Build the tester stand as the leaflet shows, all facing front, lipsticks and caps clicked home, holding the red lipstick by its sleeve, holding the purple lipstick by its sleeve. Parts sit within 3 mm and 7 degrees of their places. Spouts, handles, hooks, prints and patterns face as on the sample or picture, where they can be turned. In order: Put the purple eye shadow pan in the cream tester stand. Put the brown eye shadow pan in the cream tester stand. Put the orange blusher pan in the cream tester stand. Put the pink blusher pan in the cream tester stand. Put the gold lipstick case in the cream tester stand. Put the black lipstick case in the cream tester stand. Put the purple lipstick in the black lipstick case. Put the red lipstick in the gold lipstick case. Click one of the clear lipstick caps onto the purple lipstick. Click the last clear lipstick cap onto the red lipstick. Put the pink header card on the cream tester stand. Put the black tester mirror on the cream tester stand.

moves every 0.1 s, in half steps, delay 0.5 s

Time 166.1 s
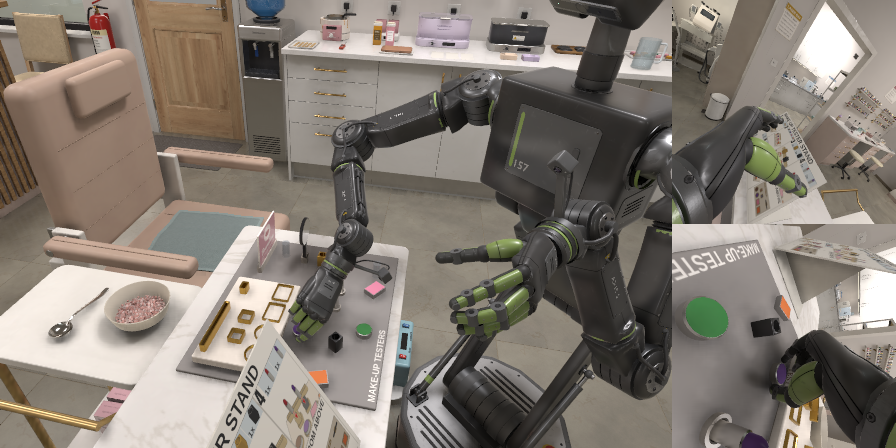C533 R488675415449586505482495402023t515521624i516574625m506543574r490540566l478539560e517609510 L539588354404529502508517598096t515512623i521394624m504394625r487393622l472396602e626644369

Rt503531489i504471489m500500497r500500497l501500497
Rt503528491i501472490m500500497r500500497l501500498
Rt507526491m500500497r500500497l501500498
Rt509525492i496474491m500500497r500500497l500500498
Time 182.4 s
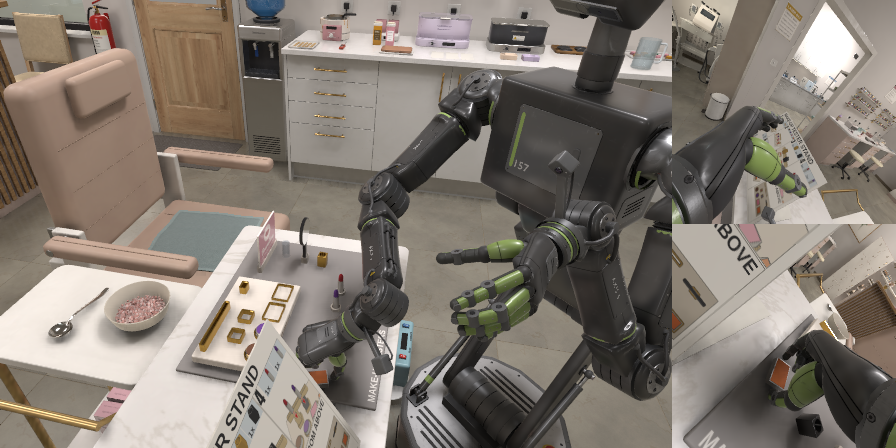C533 R497675385494599511401495488035t515512624i515581626m506543574r490540566l479539559e532620460 L540588354404529502508517598096t515512623i521394624m504394625r487393622l472396602e626644369

Rt503529492i504471491l501500497
Rt502525494i503476494m500500497r500500497l501501497
Rt502522495i502479495m500500497r500500497l501501497
Rt501517496i501483496m500500497r500500497
Rt501513498i501487498m500500497r500500497l500500498
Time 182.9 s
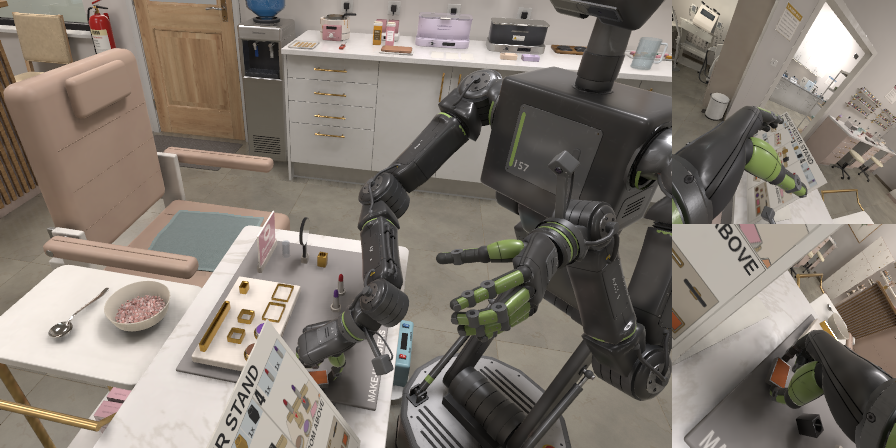C533 R497675385494599511401495488025t515519624i515574625m506543574r490540566l479539559e532620460 L539588354404529502508517598096t515512623i521394624m504394625r487393622l472396602e626644369

R500494503t501508499i501492499m500500497r500500497l500500498
R500482503t501506499i501494499m500500497l500500498
R500468503t501504499i500495499m500501498r500501498l500501499
R498462510500494500500i500496499m500501500r500502500l500501500e480486515
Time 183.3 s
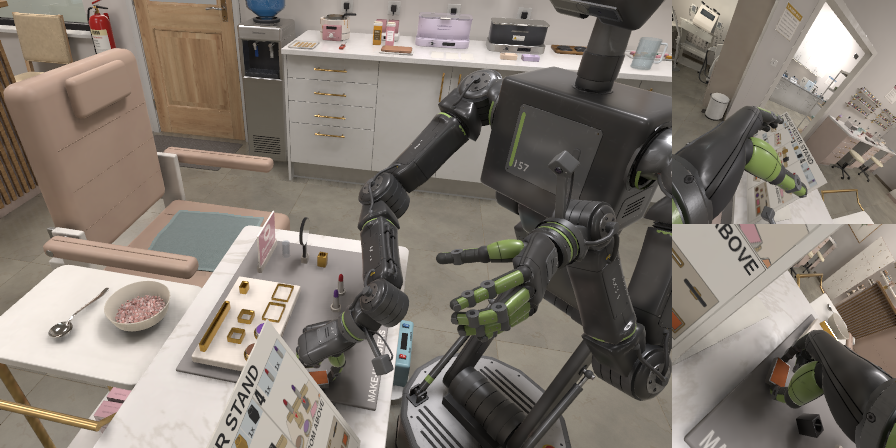C533 R497675385494599511401495488023t515520624i516573625m506543570r490540562l479540556e532620460 L540588354404529502508517598096t515512623i521394624m504394625r487393622l472396602e626644369

R494462523500488500500t500504500m500500502r500501501l500500502
R487474540500478500500t500508499i501493499
R483486552500470500500t500513498i501489498m500500499r499500500l501500500
R480494560501466498500t500514498i501488498r500501498l500501498
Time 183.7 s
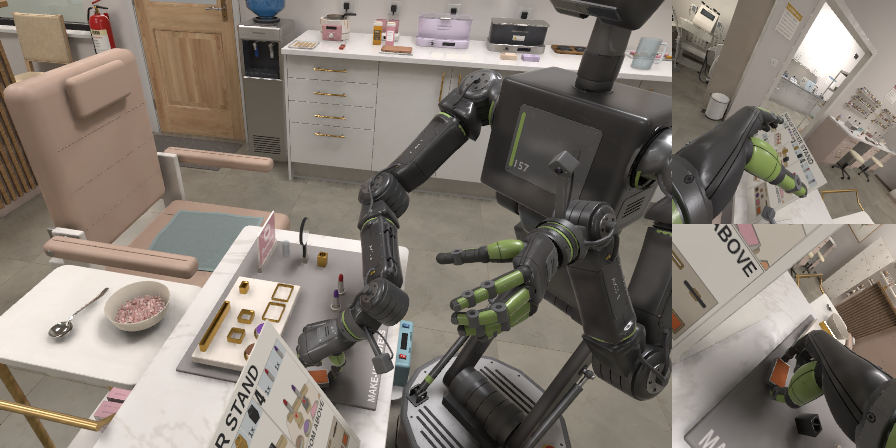C533 R497674385494599511401495488025t515519624i516574626m506543566r490540559l479540553e532619460 L539588354404529502508517598096t515512623i521394624m504394625r487393622l472396602e626644369

R480494560501464498500t501513498m500500497
R480494560498464499500t501511498i501489498m500501498r500501498l500501498
R480492560498464499500t501509499i501490499m500501498e477480589
R482492558500466500500t501508499i501492499e481474584
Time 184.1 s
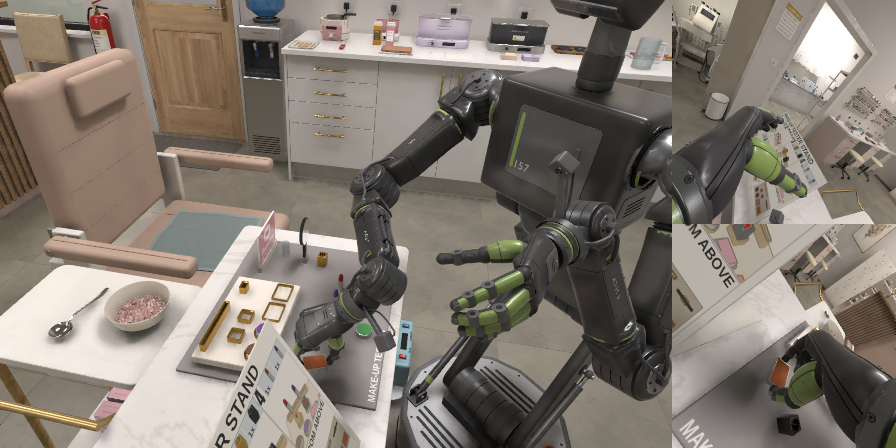C533 R495667389492599510402494479025t515518624i515574625m506544567r490542559l478540554e526618468 L540588353404529502508516598096t515512623i521394624m504394625r487393622l472396602e626644369

R480492557500466500500t501507499
R480494560501464498500t500505499i500494499m500500501l500499501
R479494558500464497500t500504499i500496499m500499503r500499502
R480494557498466499500t500503500m500499504r500499503l501499502
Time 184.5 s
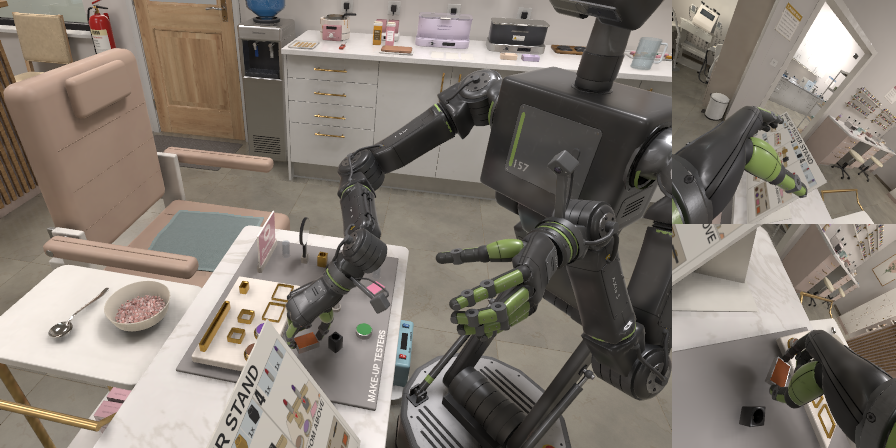C533 R491666401490599508411495454024t515520624i515574625m506544564r490542557l478541552e520617487 L539588354404529502508517598096t515512623i521394624m504394625r487393622l472396602e626644369

R480492557500466500500i501497500m500499504r500499503l501499503
R482492558500464500500t500508499i501493499
R482492558500464500500t500512498i501490498m500500499r500500499l500500499
R480494560501464498500t500511498m500500497r500501498
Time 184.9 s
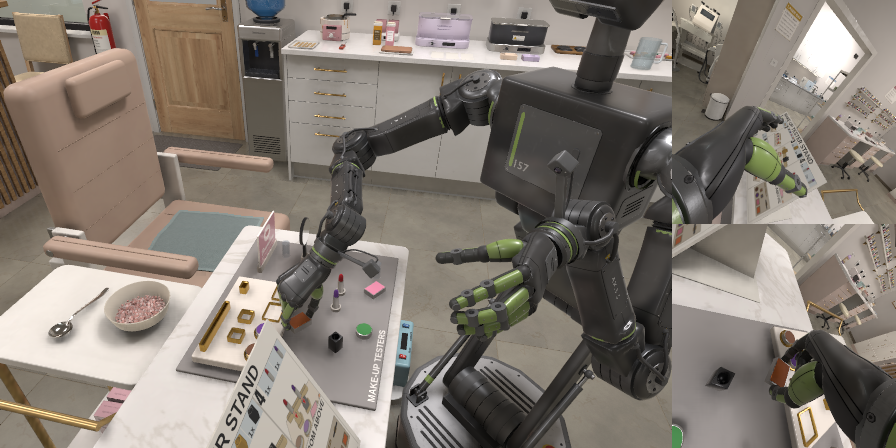C533 R486665414488599505426495432026t515519624i515574626m506545563r490543557l478542552e517611505 L539588354404529502508517598096t515512623i521394624m504394625r487393622l472396602e626644369

R480494557501464498500t500509499i501492499r500501497
R481494548500468500500t501508499m500501498l500501499
R489498536500474500500i501493499
R494510523500484500500t501507499
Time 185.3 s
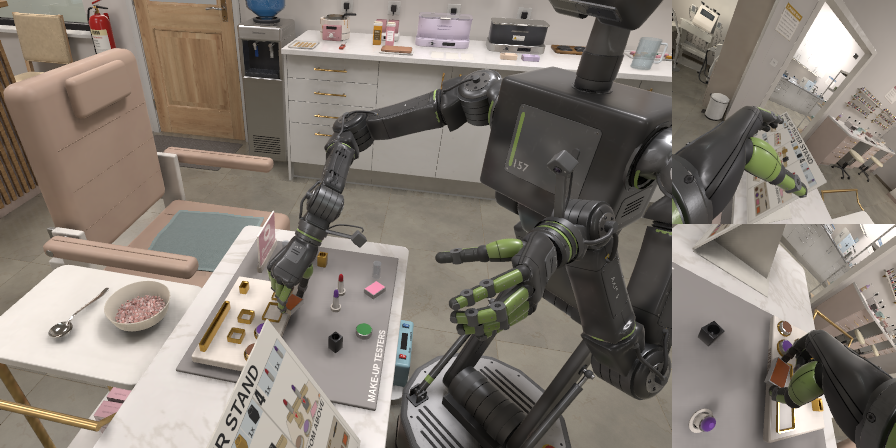C533 R481664426488599502447495415025t515518625i515574625m506544568r490541560l479540555e518604520 L539588354404529502508517598096t515512623i521394624m504394625r487393622l472396602e626644369

R498520510t500506499i500494499m500500501r500500501l501500501
R502516504t500505499i501495499m500499502
Rr500499502l501499502
Rm500500502
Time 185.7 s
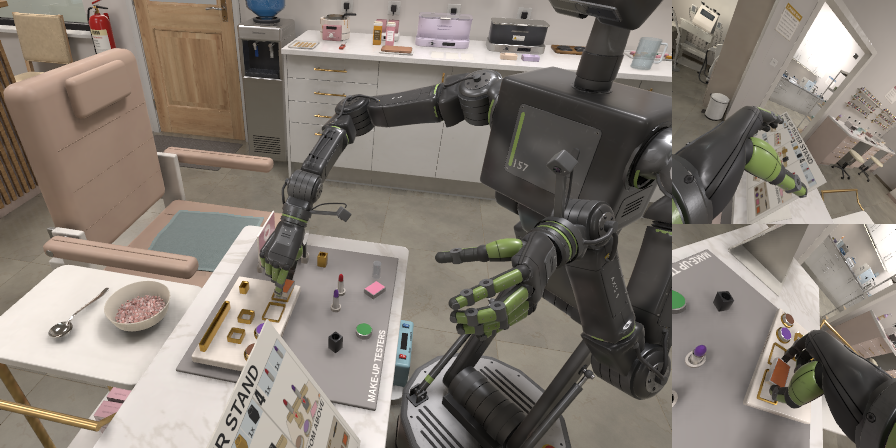C533 R476663437488599499470495405025t515519624i515574625m506544565r490542557l478541553e519598529 L539588354404529502508517598096t515512623i521394624m504394625r487393622l472396602e626644369

Rt500510499i500491499m500500501
Rt501514498i501487498m500500499r499501499l500501499
Rt501515498i501486498m500500497r499501498l500501498
R502496497t501512498i502488498r500501497
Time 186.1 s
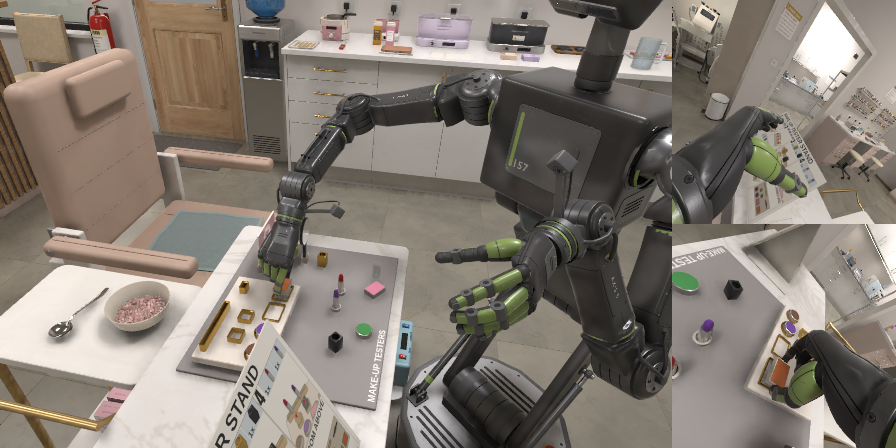C533 R475666441488599498476495403025t515519624i515574625m506544565r490542558l479541553e519598530 L539588354404529502508517598096t515512623i521394624m504394625r487393622l472396602e626644369

R503496495t500508499i501491499m500501498l500501498
Rt501506499i501493499l500500499
Rt500505499i500494499m500500501r500500501l500500501
Rt500504499i500495499m500499503r500499502l501499502
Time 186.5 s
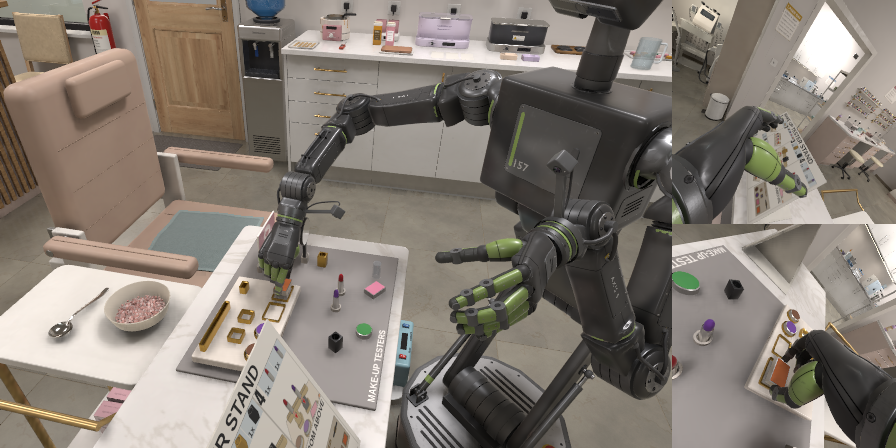C533 R475666441488599498476495403025t515519624i515574625m506544567r490542559l479540554e519598530 L539588354404529502508517598096t515512623i521394624m504394625r487393622l472396602e626644369

Rt500503499i500496499m500499504r500499503l501499503
R503498500t500503500i500497500m500499504r500499503l501499503
R503500500499498502500t501506499i501495499r500499503
R503504500t501511499i501491499m500501500r500500501l500500501
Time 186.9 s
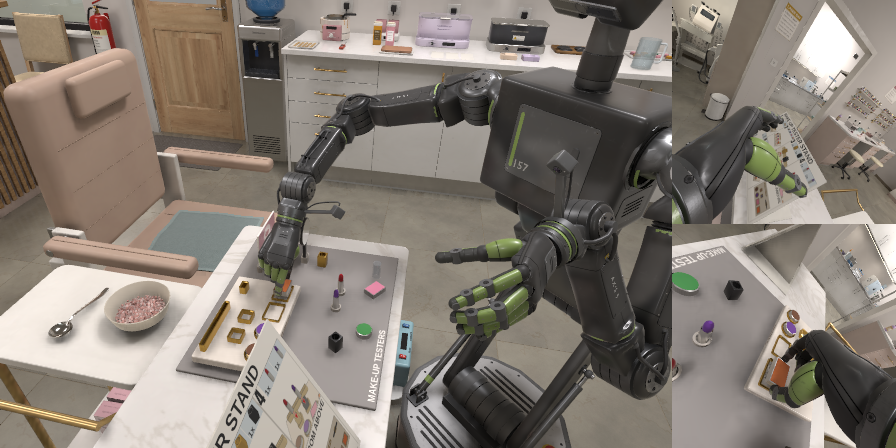C533 R475666440488599498476495403025t515519624i515574626m506545564r490543557l478542551e519598530 L539588354404529502508517598096t515512623i521394624m504394625r487393622l472396602e626644369

R502506501498496503500m500500497r500501498l500501498
R503508500t500510499r500500497
R502510501t500507499i501492499m500500497r500500497
R503508500t500504499i501496499m500501500r499500500e496498495
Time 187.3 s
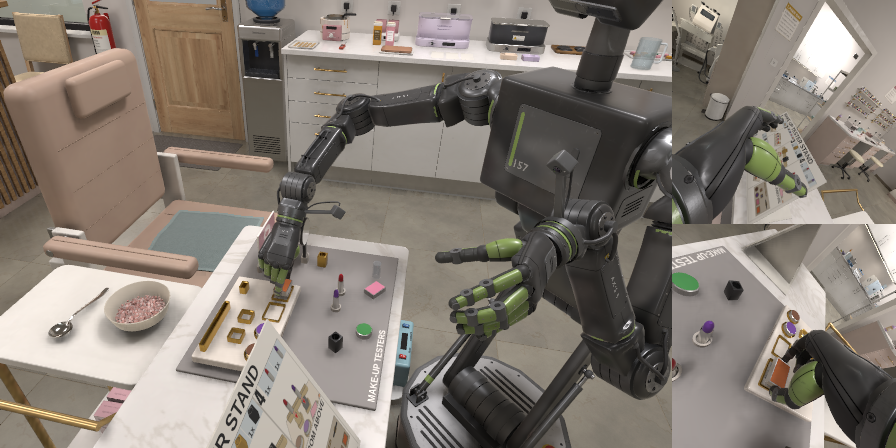C533 R475666440488599498477495403026t515518624i515574626m506543568r490541560l479540555e519598530 L539588354404529502508517598096t515512623i521394624m504394625r487393622l472396602e626644369

Rt501500500i500499500m500500502r500500502l500500501
Rt501498500i500502500m500500502r500500502
Rt501496500i500504500
Rt500496500i500504500
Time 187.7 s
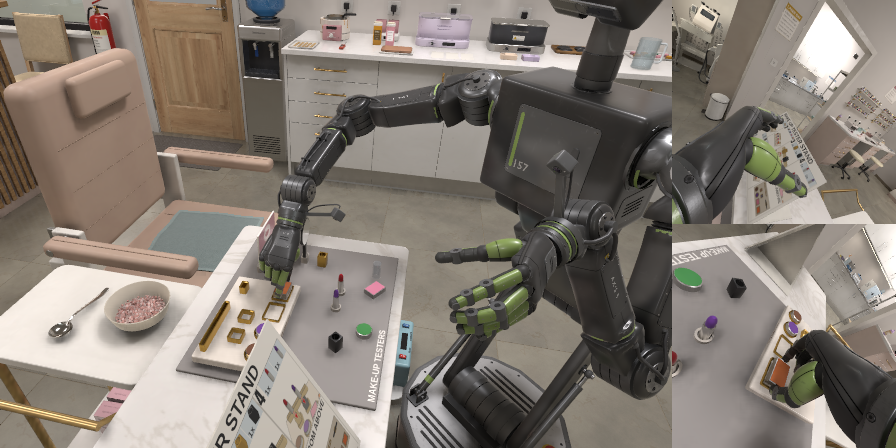C533 R475668440486599496479493402024t515519624i515574626m506544566r490541559l479541553e520599530 L539588354404529502508517598096t515512623i521394624m504394625r487393622l472396602e626644369

hold
Rt500498500
Rt500499500i500501500m500500502r500500501l500499501
Rt500501500m500500504r500499503l500500502
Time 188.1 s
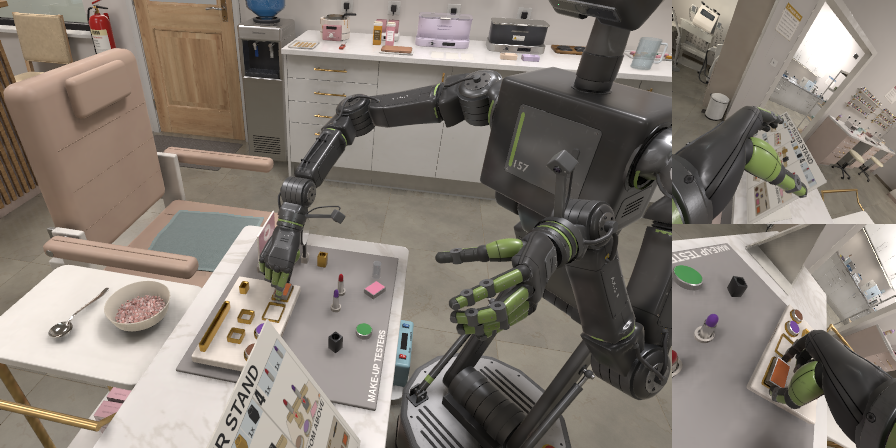C533 R475669440486599496479493402027t515518624i515576626m506544567r490541560l478541554e519598530 L539588354404529502508517598096t515512623i521394624m504394625r487393622l472396602e626644369

Rt500501500m500500505r500499504l500500502
Rm500500504r500499503l500500502
Rm500500503r500500502
Ri500499500r500500502l500500501
R503490500l500500501
R503476500l501499502
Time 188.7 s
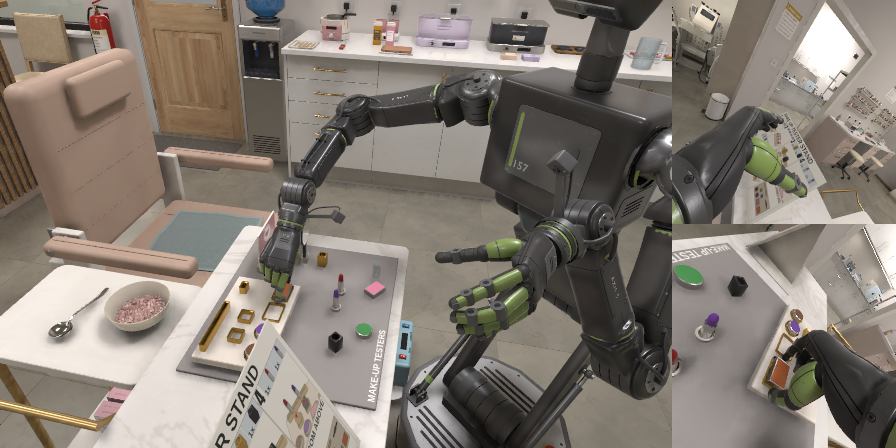C533 R475669440486599496479493402032t515514624i515579626m506544569r490541561l478540555e519598530 L539588354404529502508517598096t515512623i521394624m504394625r487393622l472396602e626644369

R503458500
R507440500
R520442502500494503500t500504500i500495500
R538462505499482504500t501514498i502485498m500500498r500500498l500500499
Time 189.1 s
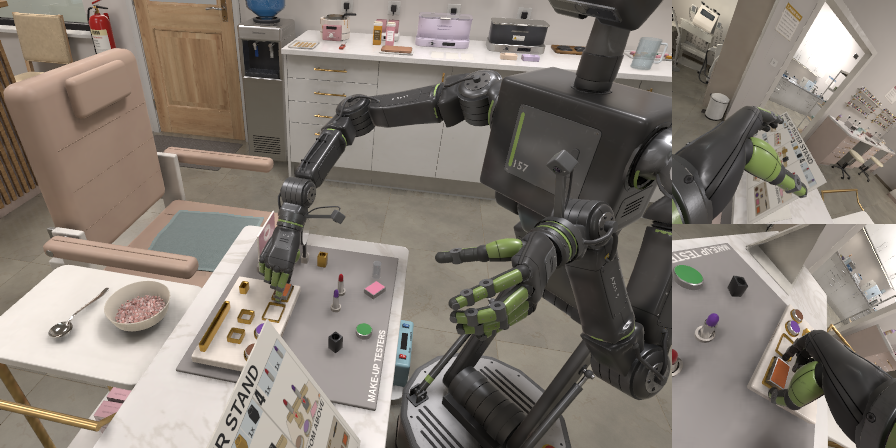C533 R475669440486599496479493402032t515515624i515579626m506544574r490540565l478541557e519598530 L539588354404529502508517598096t515512623i521394624m504394625r487393622l472396602e626644369

R553486508498472506500t501506499i501493499m500499500r499500500l500499500
R564498510497466508500t500499500i500503500m500500501r500500501
R572502511497464508500r500500501l500500501
R575504511497464508500
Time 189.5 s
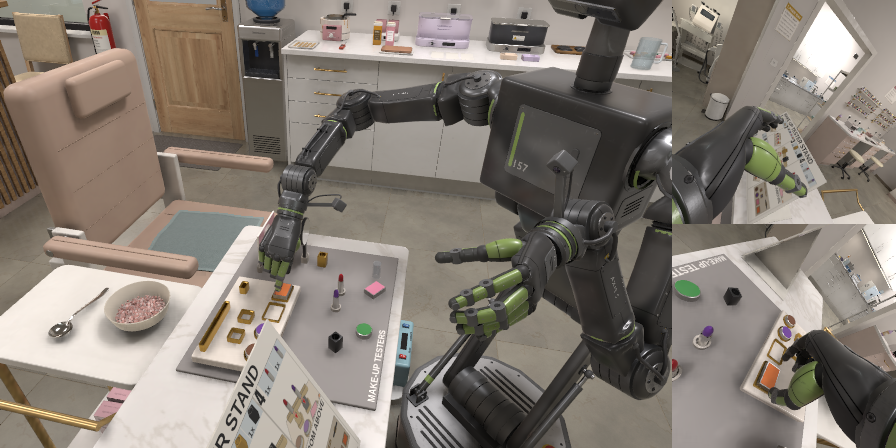C533 R476660440486599496479493402031t515515624i515578626m506544574r490540566l479539559e519595532 L539588354404529502508517598096t515512623i521394624m504394625r487393622l472396602e626644369

R574504510497466508500
R572502511497466508500
R572502511498464506500
R572502511497464508500
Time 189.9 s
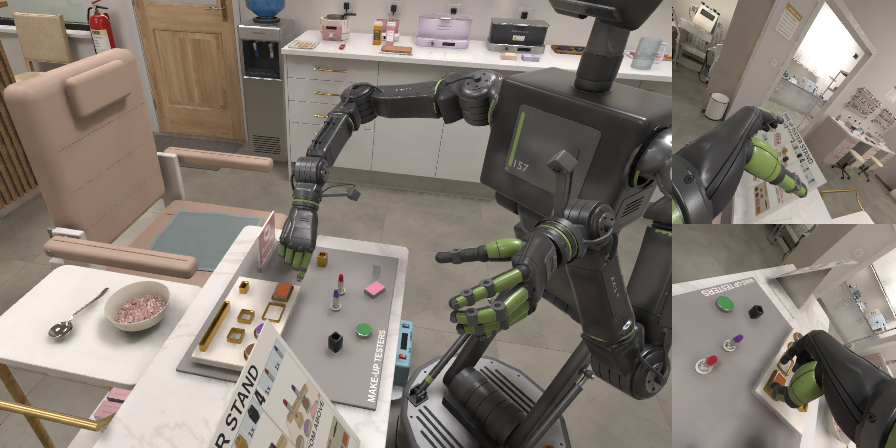C533 R488657442482598491501491400022t515521624i516573625m506543574r490540566l479539559e522593537 L539588354404529502508517598096t515512623i521394624m504394625r487393622l472396602e626644369

R572504511497464508500
R572504511499464509500
R572504511499464509500
R572502511497466508500
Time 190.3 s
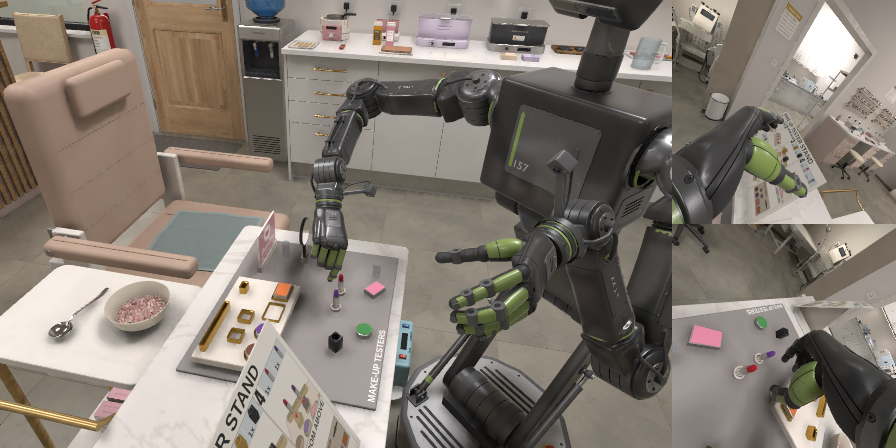C533 R503658445479596484527490404026t515519624i515576625m506544574r490540566l479539560e526592543 L539588354404529502508517598096t515512623i521394624m504394625r487393622l472396602e626644369

R564510510498470506500e504496505
R548522509499476504500
R529530503499486502500
R514536500500494500500
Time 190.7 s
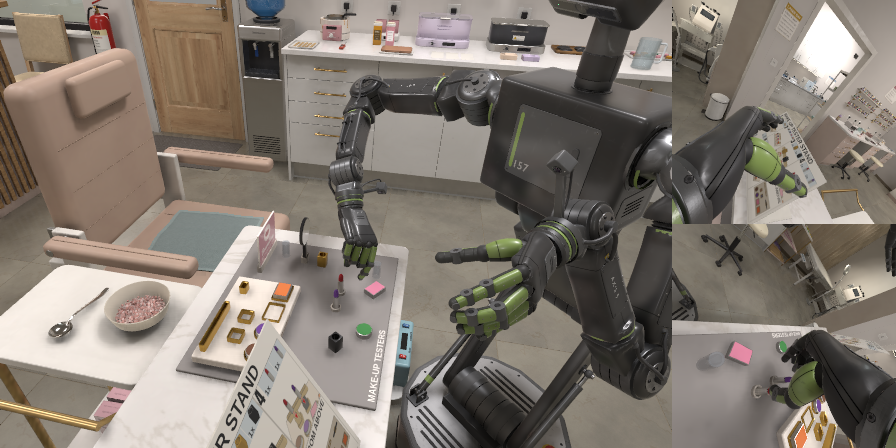C533 R518659447477595477552492415026t515519624i515576625m506544574r490540566l479539560e529591547 L539588354404529502508517598096t515512623i521394624m504394625r487393622l472396602e626644369

R504526501
R503510500
hold
hold
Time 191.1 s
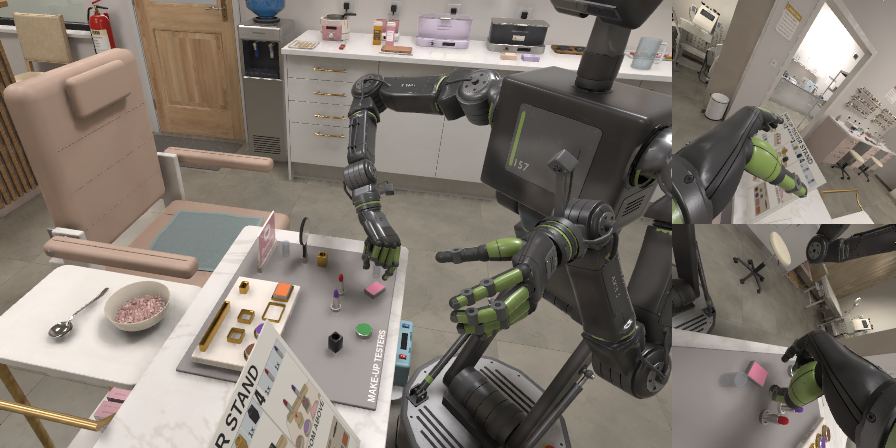C533 R530663449478593471569493428026t515519624i515576625m506544574r490540566l479539560e530591548 L539588354404529502508517598096t515512623i521394624m504394625r487393622l472396602e626644369

hold
R500508500500500503500
R497518500
R497524500500502503500
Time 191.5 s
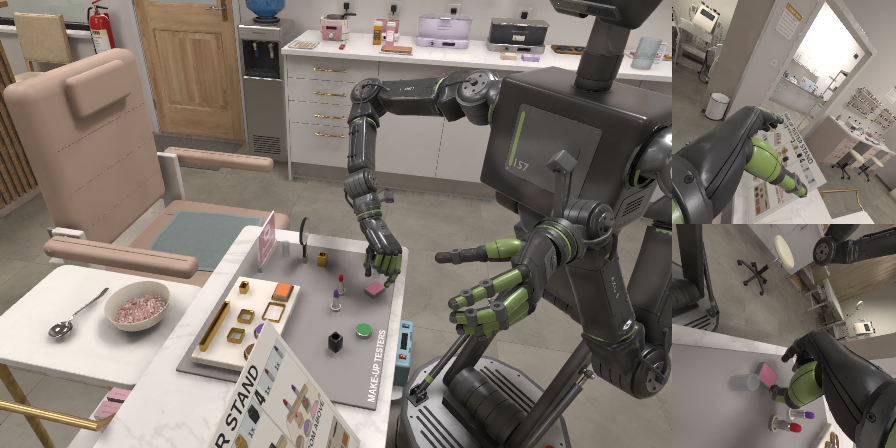C533 R531668449479593471570493429026t515519624i515576625m506544574r490540566l479539560e529593547 L539588354404530502508517598096t515512623i521394624m504394625r487393622l472396602e626644369

R499526502
R502522501
R503514500
R503506500
hold
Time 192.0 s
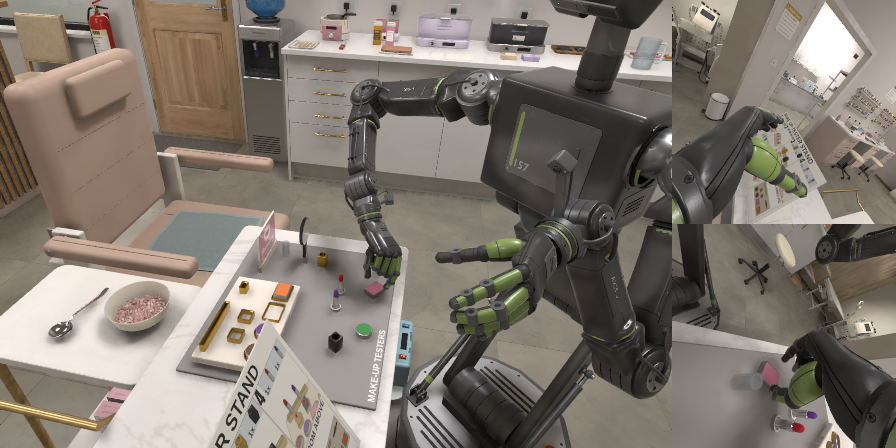C533 R530670449478593471570494429026t515519624i515576625m506544574r490540566l479539560e529594546 L539588354404529502508517598096t515512623i521394624m504394625r487393622l472396602e626644369

hold
Rt500505500i500495500
hold
Ri500495500
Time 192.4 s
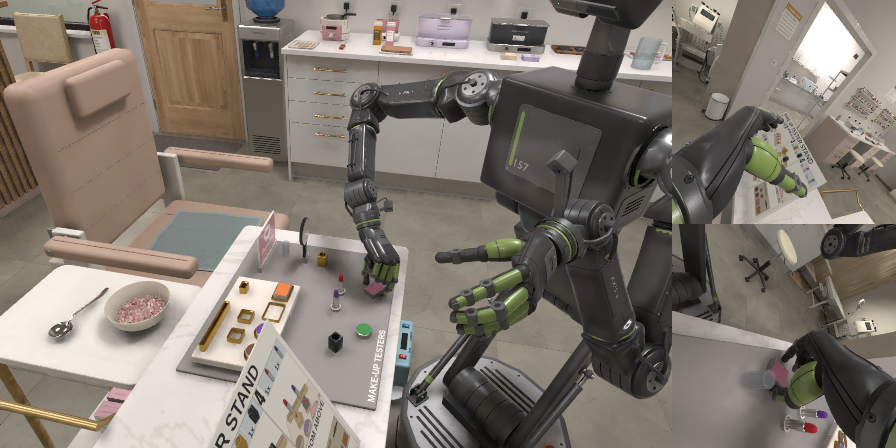C533 R530675449477593471569495428026t515519624i515576625m506544574r490540566l479539560e529596545 L539588354404530502508517598096t515512623i521394624m504394625r487393622l472396602e626644369

Rt500503500i500495500
Rt500503499i500496499
Rt501517496i502483495m500500498r500500498l500500498
Rt503529490i504472489m500500497r500500497l501500497
Rt503532488i505469487m500500497r500500497
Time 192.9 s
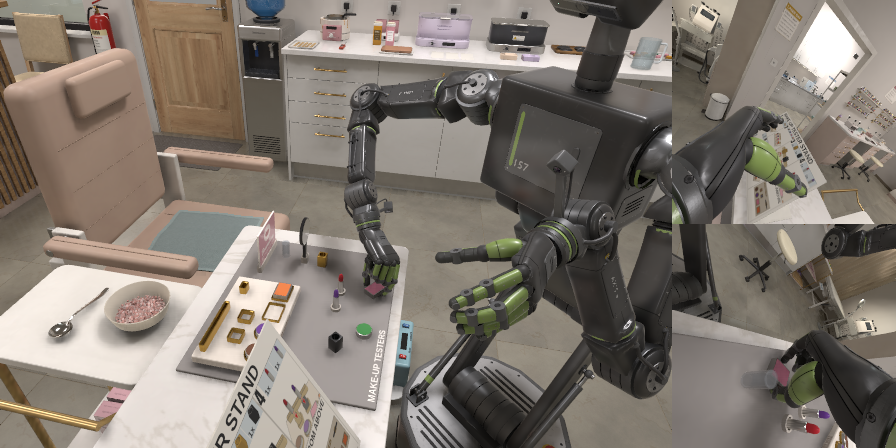C533 R530675449477593471569495428021t515522624i515572625m506544574r490540566l479539560e529596545 L539588354404529502508517598096t515512623i521394624m504394625r487393622l472396602e626644369

Ri505470488m500500497r500500497l501501497
Rt503529489i505471489m500500497r500500497
Rt502526491i504474491m500500497r500500497l500500498
Rt502522493i503477492m500500497r500500497l500500498
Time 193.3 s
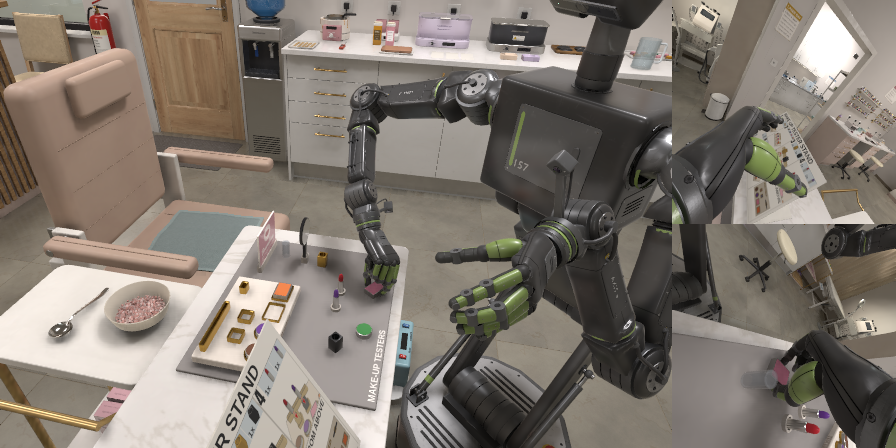C533 R530675449477593471569495428016t515525624i516568625m506544574r490540566l478539559e529596545 L539588354404529502508517598096t515512623i521394624m504394625r487393622l472396602e626644369

Rt503519495i500480494m500500497l500500498
R503496500t502513497i503486496m500500497r500501497l500501498
R501482498t501510498i502490498m500500497l500501498
R501462498t501508498i501492498m500500497
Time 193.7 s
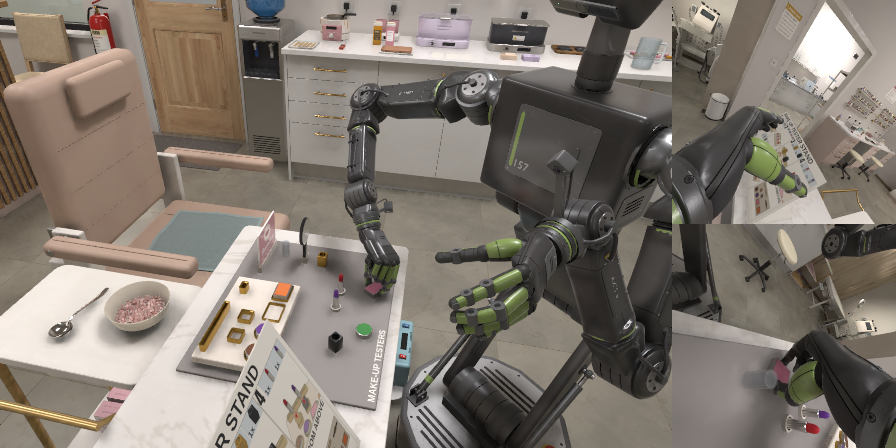C533 R530675449477593471569495428014t515527623i516567625m507544570r490540562l479540555e529596545 L539588354404529502508517598096t515512623i521394624m504394625r487393622l472396602e626644369

R501438498m500501498r499501499l500501499
R498422496t501511497i501490497
R486430492500506500500t501514497i502487497r500501499
R478452490500512500500t501517496i502484496r500502499
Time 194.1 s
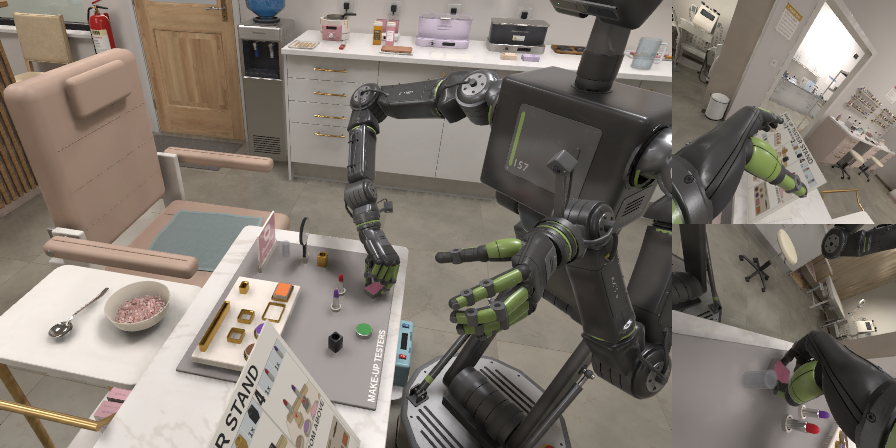C533 R530675449477593471569495428015t515526624i515567625m507544566r490540558l479540553e529596545 L539588354404529502508517598096t515512623i521394624m504394625r487393622l472396602e626644369

R481474489502522501500t501520494i502481494
R485488490502532501500t501519495
R487494491500536500500t501516495i502484495
R487496491500538500500t501514496i502486496
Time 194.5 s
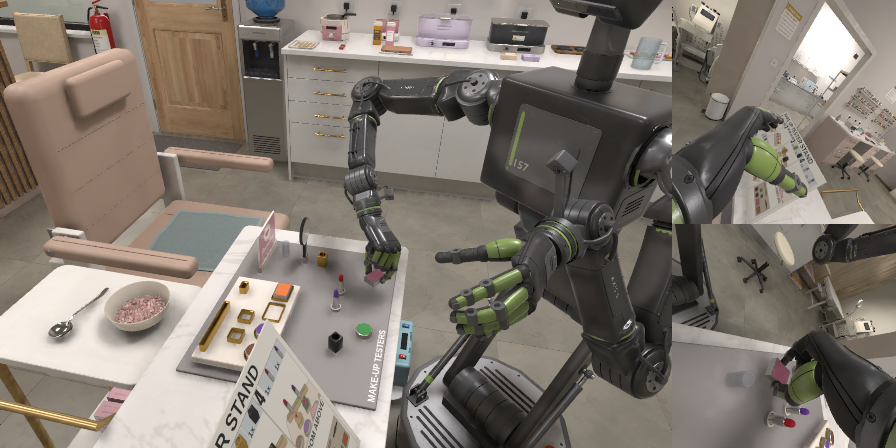C533 R529663449477593471569495428016t515525624i515568625m507545563r490541557l478542551e530591548 L539588354404529502508517598096t515512623i521394624m504394625r487393622l472396602e626644369

R482496487499538502500t501513497i502487497
R479498485499536502500t501512497i502488497
R475500487500536500500
R473500486500538500500i502489497e491518484
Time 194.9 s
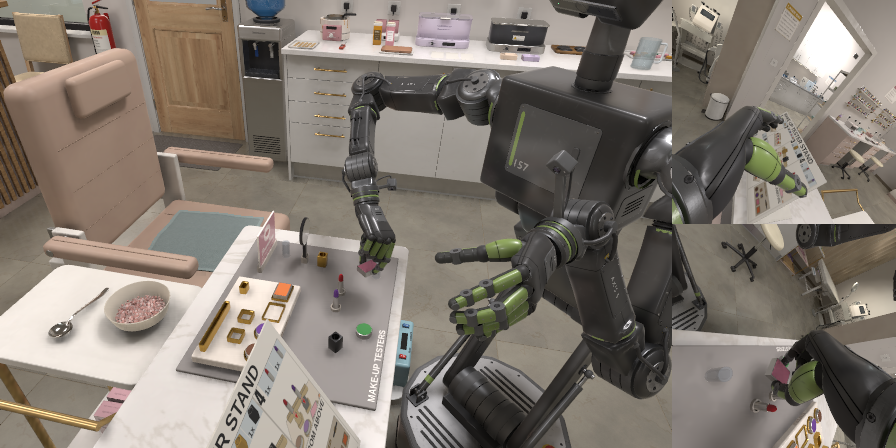C533 R524657447473593476557496418015t515526624i515567625m507545563r490543556l478542551e530589548 L539588354404530502508517598096t515512623i521394624m504394625r487393622l472396602e626644369

R474498484499538502500t501511497
R474498484500538503500t501512497
R473498486502538501500t501513497i502487497
R473498486500538500500t501516496i502485496
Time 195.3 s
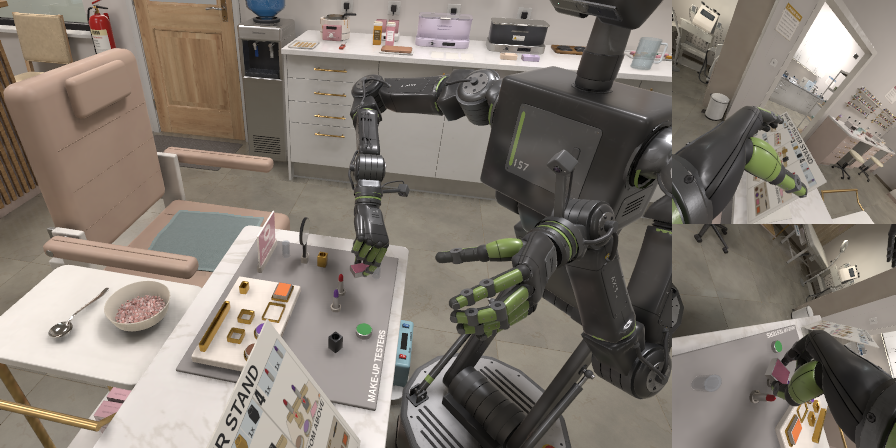C533 R520656445467593484533495406016t515526624i515567625m507545563r490543556l478542551e530592548 L539588354404529502508517598096t515512623i521394624m504394625r487393622l472396602e626644369

R473498486499536502500t501517496i502484496
R473500486499536502500i502483495
R473500486502538501500i502484496
R476500486502538501500t501514496i502486496
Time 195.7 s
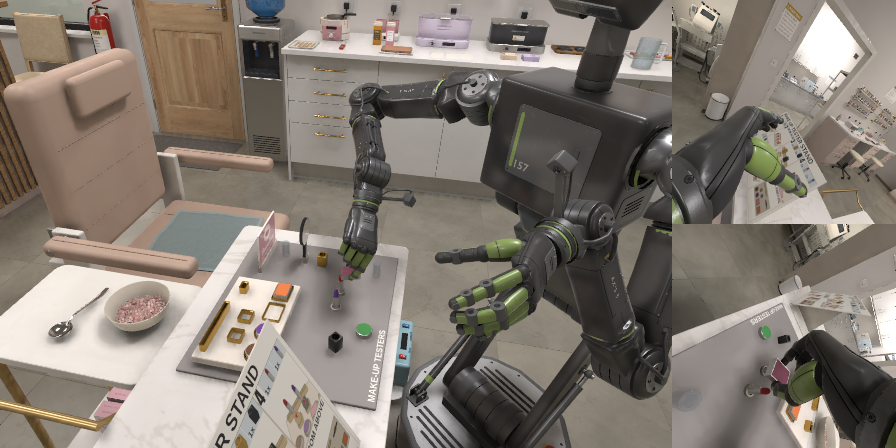C533 R513657442464593493506495400016t515525624i515567625m507545563r490543556l478542551e528596544 L539588354404530502508517598096t515512623i521394624m504394625r487393622l472396602e626644369

R474498484500536503500t501512497i502488497
R473498486499536502500t501511498i502489498
R471498485500536500500t501510498i502490498
R473498486502536501500t500509498i501491498
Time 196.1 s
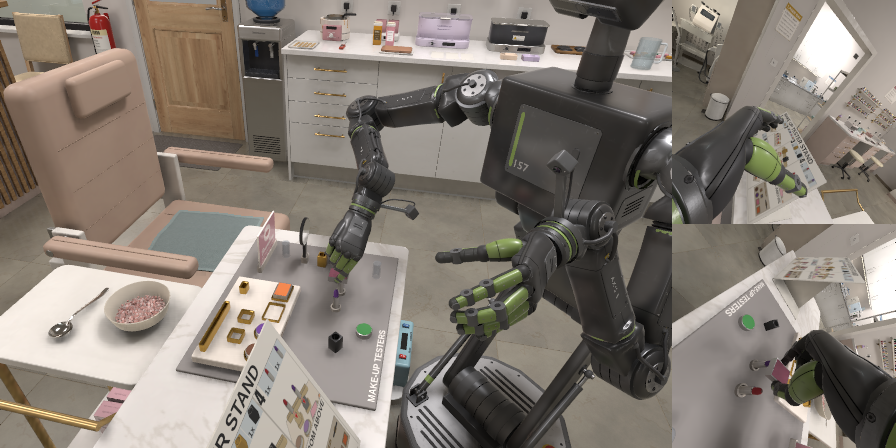C533 R507657440463593503478495403015t515526624i515567625m507545563r490543556l478542551e526603538 L539588354404529502508517598096t515512623i521394624m504394625r487393622l472396602e626644369

R473498486500536503500t501508498i501492498e489520449
R471498485499536502500t500506499i500493499
R470500487500536500500i500494499m500500501r500500501
R470500487502536501500m500500502r500499501l501499501
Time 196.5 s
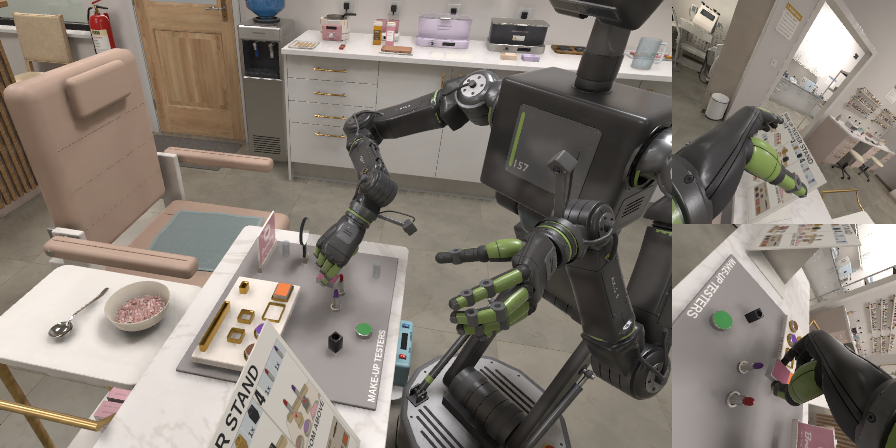C533 R501657437466593513452495413016t515526624i515568625m507545563r490543556l478542551e524610529 L539588354404529502508517598096t515512623i521394624m504394625r487393622l472396602e626644369

R470498487500538503500t501505499i501495499r500499502l501499502
R473498486500538503500t500504499i501496499m500499503r500499502
R472498488500536500500t500503499i501497499m500499503r500499503l500499502
R470498487500536500500t500502499i500498499m500499504r500499503l500499503
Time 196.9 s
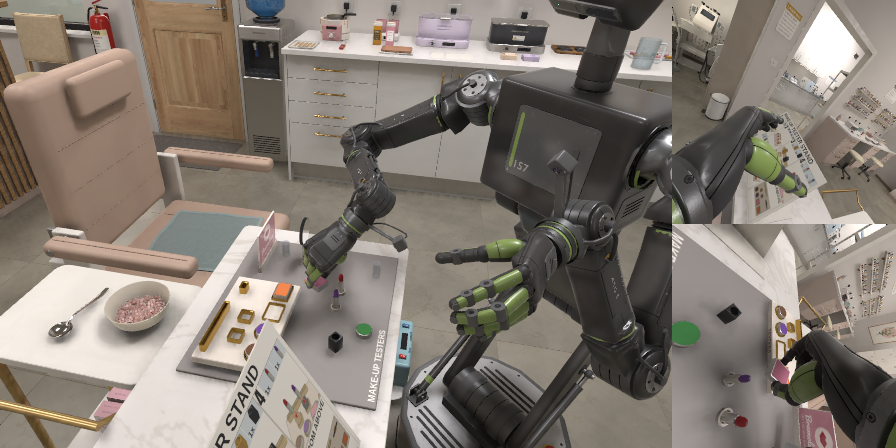C533 R495658434471593522430495429016t515525624i515568626m507545563r490543556l478542551e523615519 L539588354404530502507517598096t515512623i521394624m504394625r487393622l472396602e626644369

R470498487500536503500t500505499i500495499
R472498488500536503500t501510498i501491498m500500501l501500500
R471498489500536500500t501516497i502484496m500501498r500501498
R469498488500536500500t502520495i503480494m500500497l500501498e498490443
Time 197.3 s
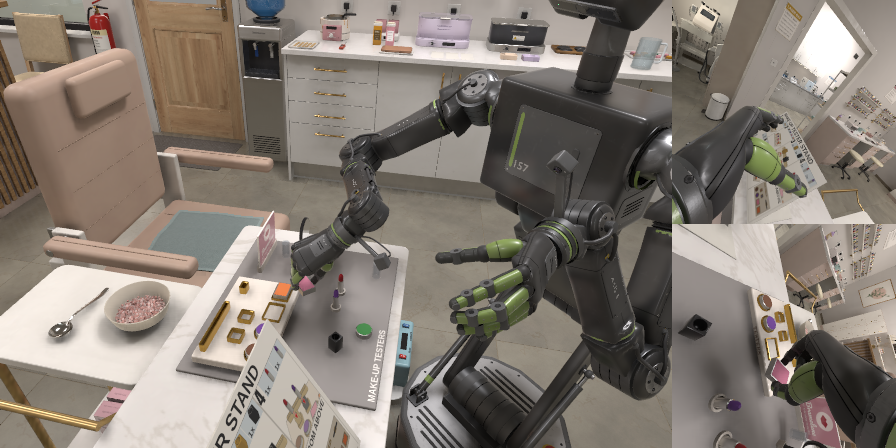C533 R488658432478593530413495451017t515525624i515568626m507544565r490542558l479541553e522619507 L539588354404529502507517598096t515512623i521394624m504394625r487393622l472396602e626644369

R470500487499536502500t502518495i503481494m500500497r500501497l500501498e500488441
R472498488500536503500t501515496i502484496m500500497l500501498
R477498491500536503500t501512497i502487497r499501498l500501498
R480500493499534502500t501511498i502489498m500501498r499501498
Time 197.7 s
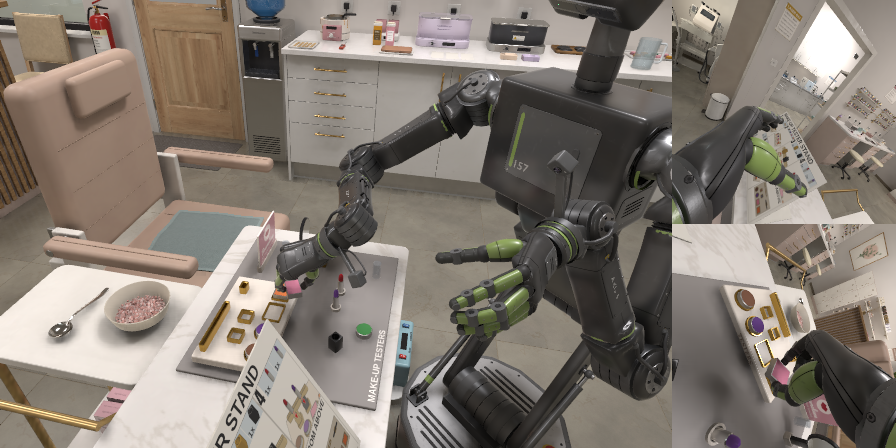C533 R482658429487593535403495476016t515525624i515568625m507543569r490541561l479540555e522620495 L539588354404529502507517598096t515512623i521394624m504394625r487393622l472396602e626644369

R482512495500524500500t501509498i502490498
R483524496500514500500t500507498i501492498
R490530498t500505499i500494499m500500501
R497530500499502502500t500504499i500495499m500500502r500499502l501499501
